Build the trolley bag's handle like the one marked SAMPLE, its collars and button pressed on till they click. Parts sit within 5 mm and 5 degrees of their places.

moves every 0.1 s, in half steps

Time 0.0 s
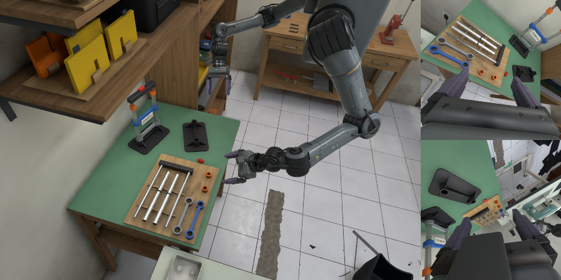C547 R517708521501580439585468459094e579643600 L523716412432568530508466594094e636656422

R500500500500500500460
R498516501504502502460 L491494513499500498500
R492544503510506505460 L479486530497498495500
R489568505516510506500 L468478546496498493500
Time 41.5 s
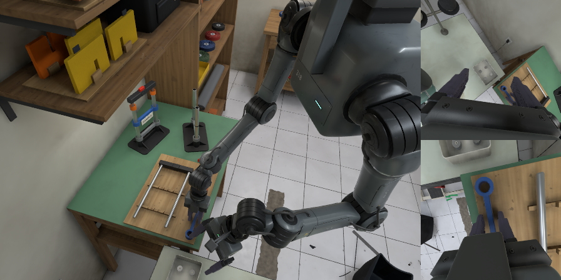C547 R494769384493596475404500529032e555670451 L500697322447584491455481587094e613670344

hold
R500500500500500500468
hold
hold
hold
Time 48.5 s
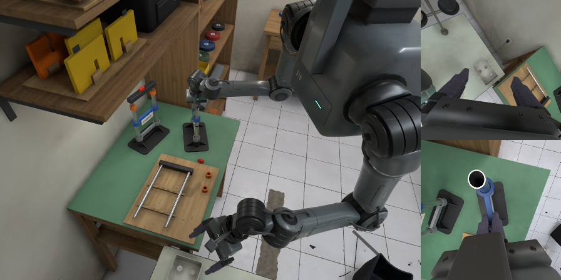C547 R490725510497597526599500512011e579669487 L500697322447584491455481587094e613670344

R502544499
R500530500
R500516500
R500506500
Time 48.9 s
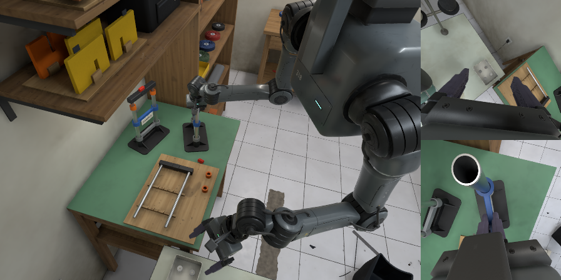C547 R490731510496596526599501512011e578671482 L500697322447584491455481587094e613670344

R500502500
hold
hold
R500500500500500500515
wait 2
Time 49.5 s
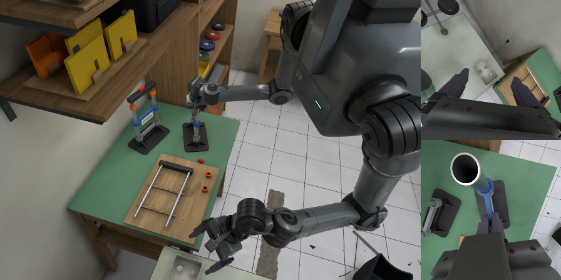C547 R490731510496596526599501512011e578671482 L500697322447584491455481587094e613670344

hold
hold
hold
R500494500
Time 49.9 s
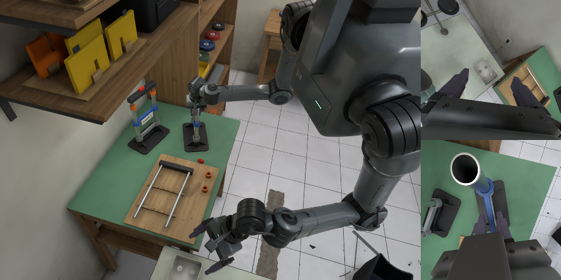C547 R490731510496596526599500512026e578671482 L500697322447584491455481587094e613670344

R500468500
R500438500
R499416503
R504406502500498500500
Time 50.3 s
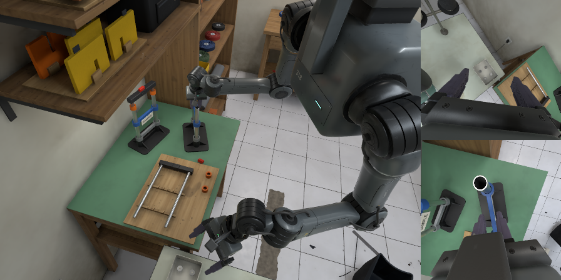C547 R490716510496596526599501512026e579669489 L500697322447584491455481587094e613670345

R524412504500492500500
R547430499502482499522
R571470481502474499500
R583506459501466502500
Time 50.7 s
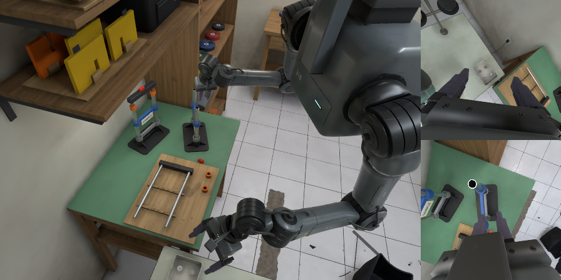C547 R501705508491596526596501528026e590665495 L500697322447584491455481587094e613670345

R580532440501464502500
R568546428503464501500
R552552422503464501500
R544556420501464502500
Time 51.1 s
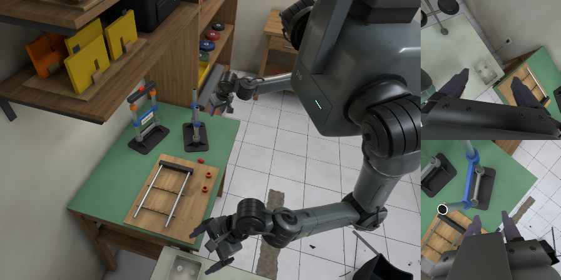C547 R515715492483596524585501553048e610658493 L500697322447584491455481587094e613670345

R536560418501464502500
R531564414501464502500
R523564414501464502500
R521566413501464502500
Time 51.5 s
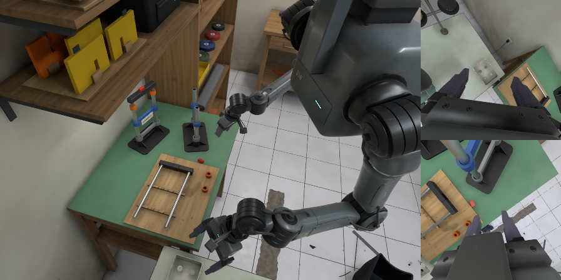C547 R522729473476595520566501575048e609653505 L500697322447584491455481587094e613670344

R513568413501464502500
R505568411501464502500
R494568412501464502500
R485568417500464500500
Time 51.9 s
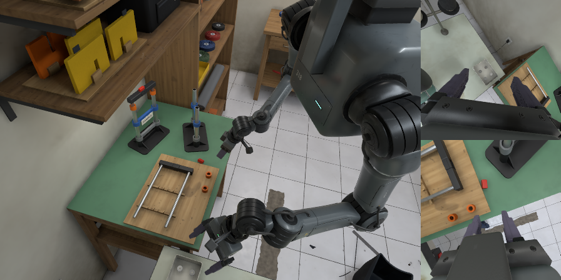C547 R522745454470594514543500590048e598659504 L500697322447584491455481587094e613670344

R475560428500468500500
R466548443500472500500
R464534461500480500500
R469522477498486501500
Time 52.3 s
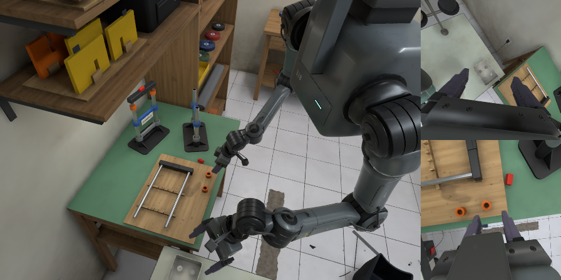C547 R515755443467594509526500597048e591665495 L500697322447584491455481587094e614670344

R478512488498490501500
R485506495500494500500
R492502498
R496500498500498500500
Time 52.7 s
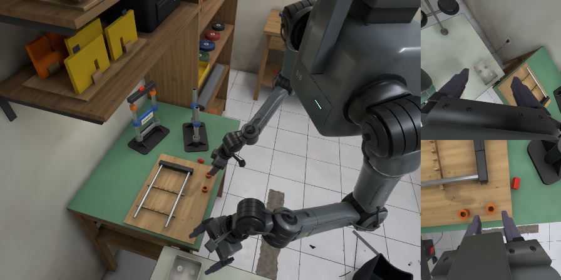C547 R512756441467594507522500598048e589666493 L500697322447584491455481587094e613670344

hold
R500500500
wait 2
R490524504
R483548506500502500500
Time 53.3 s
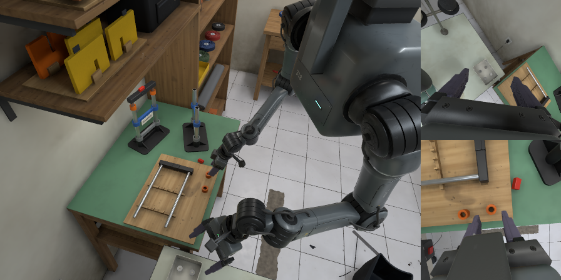C547 R511758442467594507521500598048e588667492 L500697322447584491455481587094e613670344

R482548505
R486538504
R489528505
R492522503
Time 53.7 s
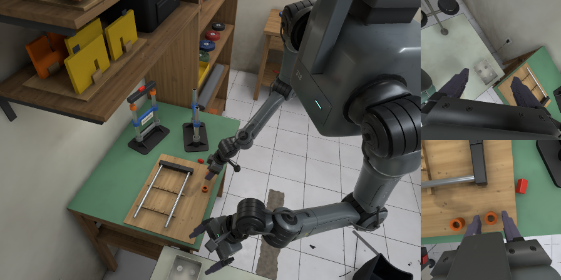C547 R508767443467594507522500598048e585669487 L500697322447584491455481587094e613670344

R496512500
hold
hold
R500500500500500500460
R500500500500500500460
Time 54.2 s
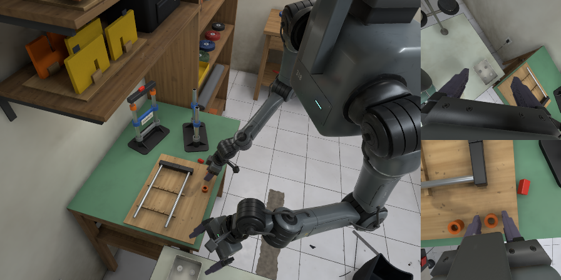C547 R507769443467594507522500598048e585669486 L500697322447584491455481587094e613670344

R500500500500500500460
R500500500500500500460
R500500500500500500469
hold
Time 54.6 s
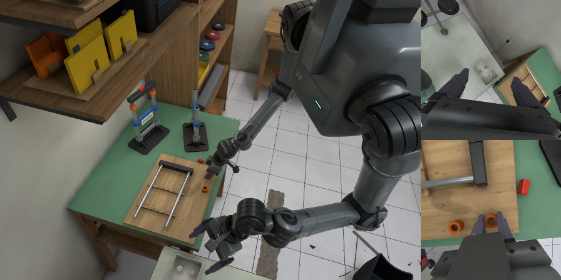C547 R507769443467594507522500598028e585669486 L500697322447584491455481587094e613670344

R500496500
R501470502
R499440503
R496418509
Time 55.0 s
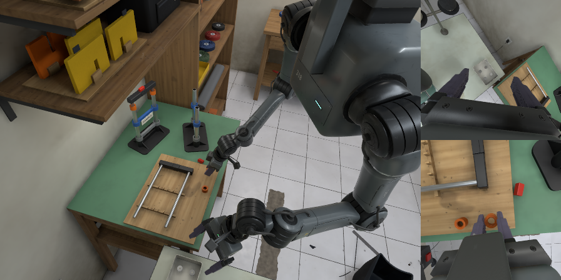C547 R507759443467594507522500598028e587668489 L500697322447584491455481587094e613670344

R494406516
R491400527500508500500e507482548
R488400536501518502500e498482546
R485404547500526500500e494482539
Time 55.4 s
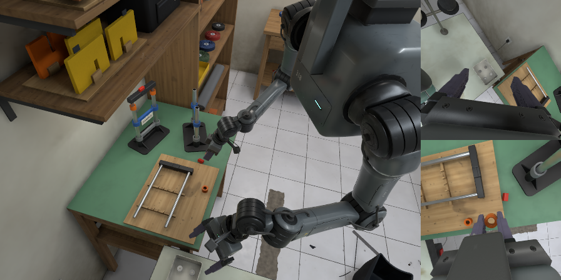C547 R505737450467594510530501595028e589664499 L500697322447584491455481587094e613670345

R484406553500530500500e489484535
R480410562502532499500e485484533
R480416565502532499500e484484531
R477420572500532500500e490488525
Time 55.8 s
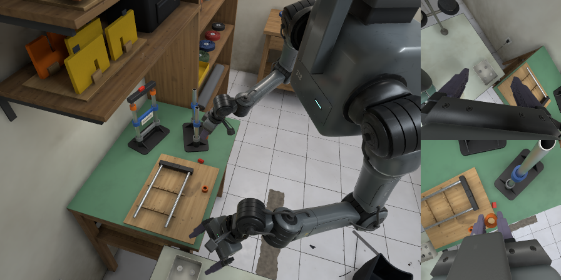C547 R501718463471594517552500585028e587660506 L500697322447584491455481587094e613670344

R476424574500532500500e493492519
R475428580502530499500
R473434584502530499500
R476448577500528500500
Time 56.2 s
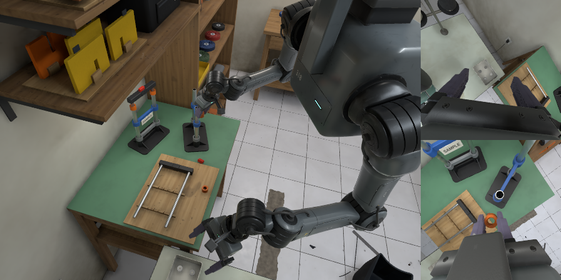C547 R495702481476594523570500571028e586659508 L500697322447584491455481587094e613670345

R479462568500524500500
R481478555503518501500
R485494543503512501500
R493506526500508500500
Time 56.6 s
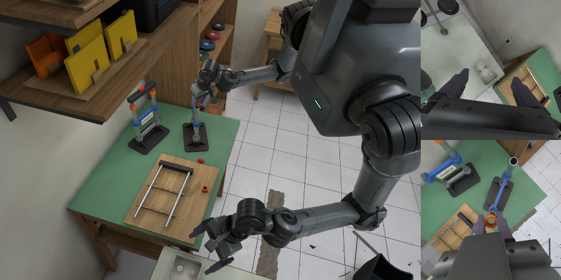C547 R492699492479594527579500562028e584660507 L500697322447584491455481587094e613670345

R498510508500504500500
R499508503
hold
R500502500500502500500
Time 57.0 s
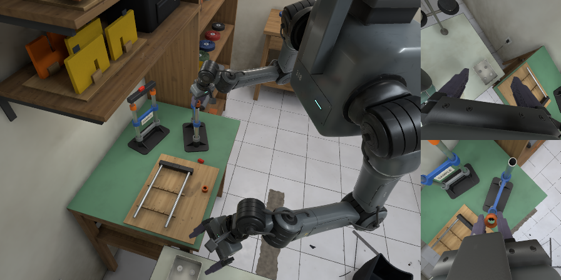C547 R492700493479594527579500561028e584661505 L500697322447584491455481587094e613670345

hold
hold
hold
R500508500
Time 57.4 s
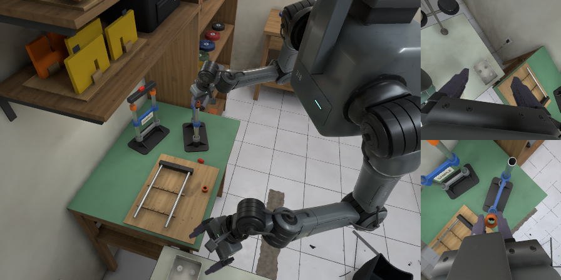C547 R491700493479594527580500560028e584661506 L500697322447584491455481587094e613670345

R500516500499500498500
R502518499
R500514500
R500512500
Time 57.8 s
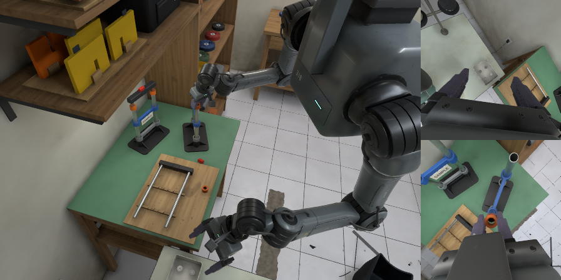C547 R491704493480594527580500560028e585662503 L500697322447584491455481587094e613670345

R500512500
R500512500
R500512500
R500516500
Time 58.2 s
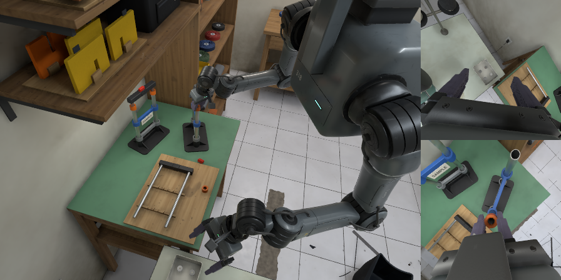C547 R491706493480594527580500560028e586663502 L500697322447584491455481587094e613670345

R500518500
R502522499
R504526500
R506526498
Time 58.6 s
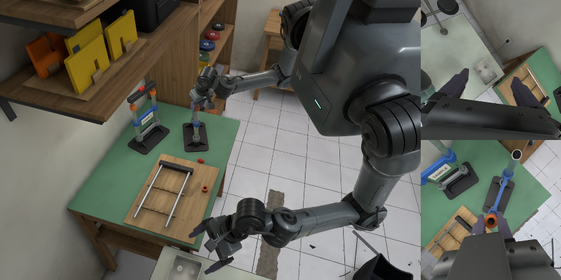C547 R491707493479594527580500560028e586663501 L499697322447584491455481587094e613670344

hold
R505520497
R507510496
R505502497
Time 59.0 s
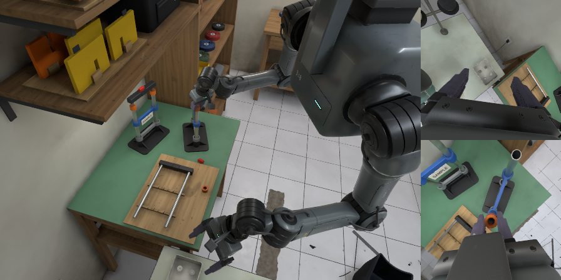C547 R491707493479594527580500560028e586663502 L500697322447584491455481587094e613670344

R504496500
R502494499
R502494499
hold
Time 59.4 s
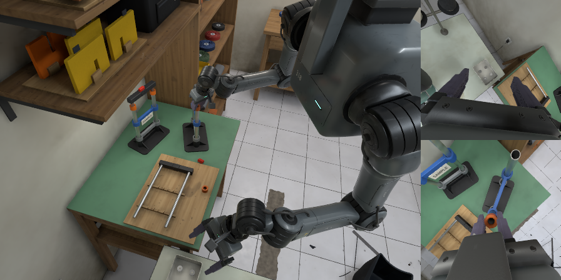C547 R491706493479594527580500560028e586663502 L500697322447584491455481587094e613670345

hold
hold
R500504500
R500508500499500498516
hold
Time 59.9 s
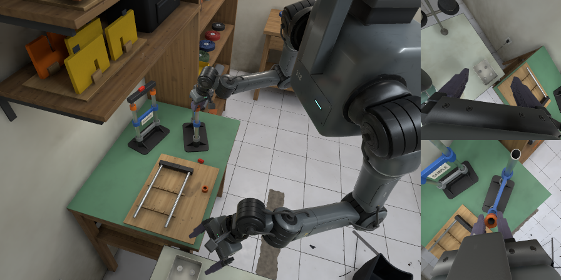C547 R491707493480594527580500560028e586663501 L500697322447584491455481587094e613670345

hold
hold
hold
hold
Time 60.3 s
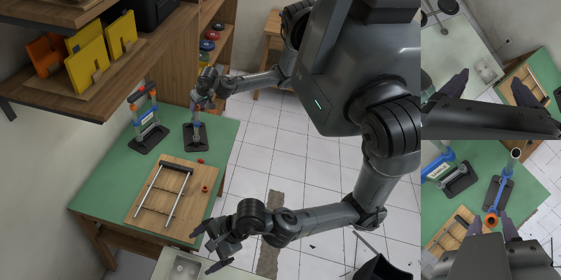C547 R491707493480594527580500560044e586663501 L500697322447584491455481587094e613670345

R502496499
R507472493
R513450483500498500500
R518456458500488500500
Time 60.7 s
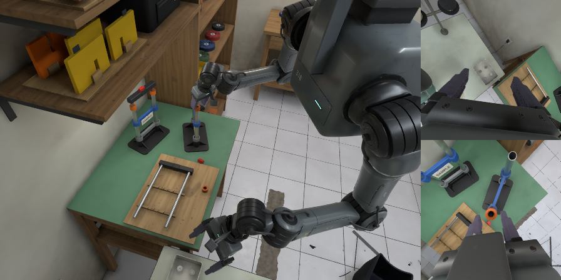C547 R493699490479594526579500562044e585661506 L500697322447584491455481587094e613670345

R524480433500478500500
R526514417500472500500
R523542414500468500504
R522556412498466501500
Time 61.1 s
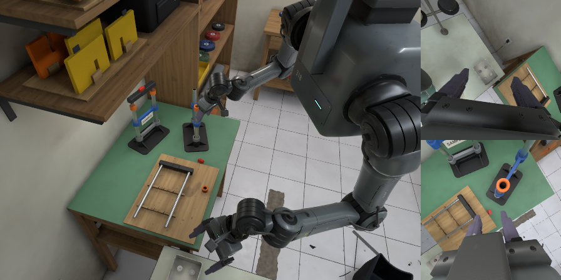C547 R499704472474594522563500578044e584657512 L500697322447584491455481587094e613670345

R520562412498466501500
R517566415500468500500
R517568418500468500500
R517570418498468501500
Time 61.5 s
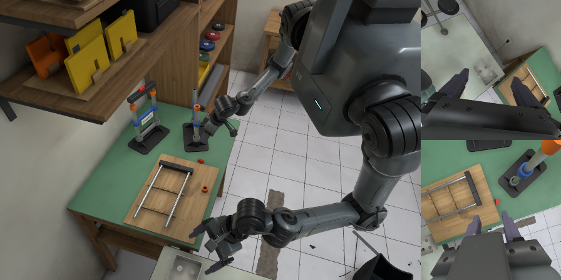C547 R503719453469594515542499591048e579658511 L500697322447584491455481587094e613670344

R517572418498466501500
R515574419497466499500
R516576421497468499500
R515576424500478500500
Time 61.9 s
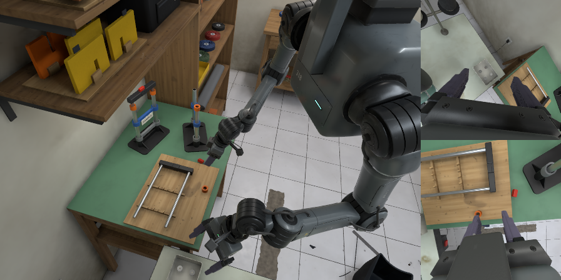C547 R507736436467594507519500598048e575662505 L500697322447584491455481587094e613670344

R511576431500490500500
R507570441498496501500
R509562451
R505548466
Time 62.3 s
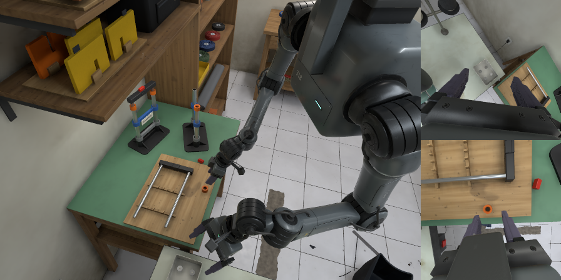C547 R509751424466594506516500599048e571668493 L500697322447584491455481587094e613670344

R500536478
R498524489
R497516495
R497508499
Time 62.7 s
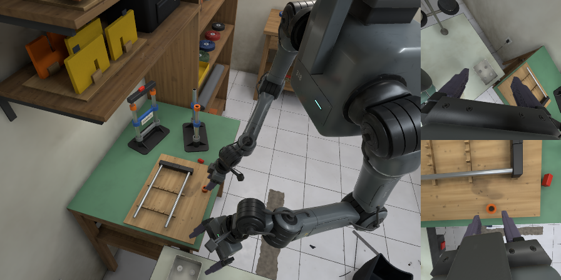C547 R508756421466594505516500599048e570669488 L500697322447584491455481587094e613670345

hold
hold
R500500500
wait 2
R489524502
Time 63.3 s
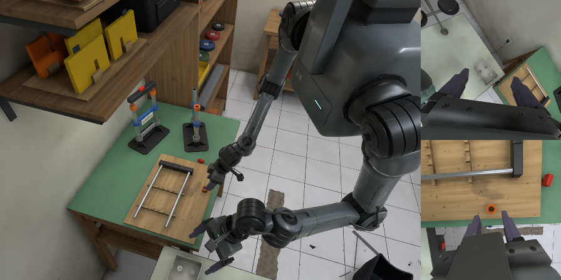C547 R508756421466594505516500599048e571669488 L500697322447584491455481587094e613670345

R481548503502500499500
R481548503
R485538502
R489530505
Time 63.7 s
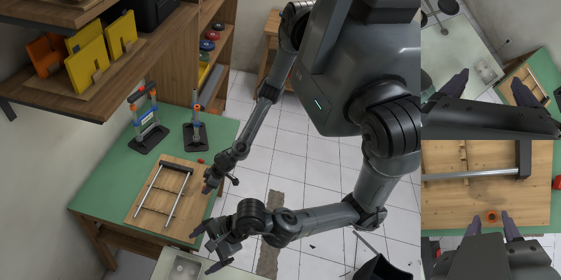C547 R504766422466594506516499599048e570671482 L500697322447584491455481587094e613670345

R492522503
R496510500
hold
hold
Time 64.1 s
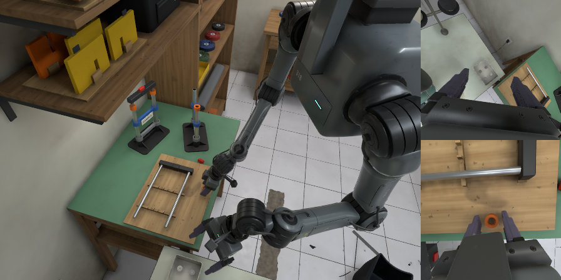C547 R503769422466594506516500599048e569671480 L500697322447584491455481587094e613670345

R500500500499498498460
R500502500499498498460
R500500500500500500460
hold
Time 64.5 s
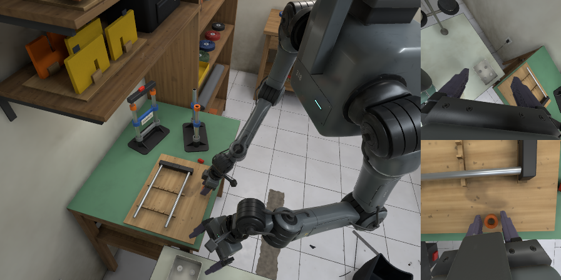C547 R503769422467594505516500599035e569671480 L500697322447584491455481587094e613670345

R500500500500500500465
hold
R501496502
R509476504500502500500
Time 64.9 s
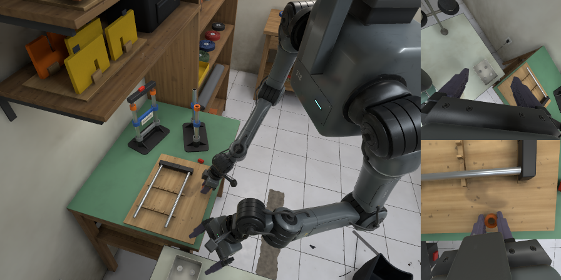C547 R503768423467594505516500599028e569671480 L500697322447584491455481587094e613670345

R520452509500506500500
R535440530500514500500
R545438552501520502500
R542438570501522502500
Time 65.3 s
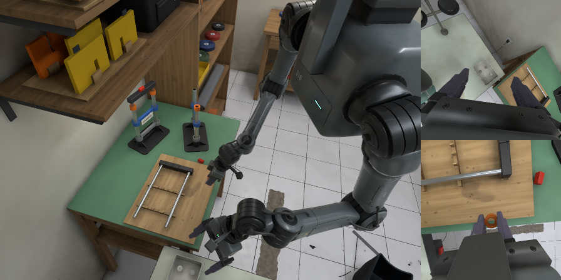C547 R510756429467594508525500597028e574668491 L500697322447584491455481587094e613670345

R530436581500522500500
R518434588502524499500
R512436590502524499500
R506440591500524500500
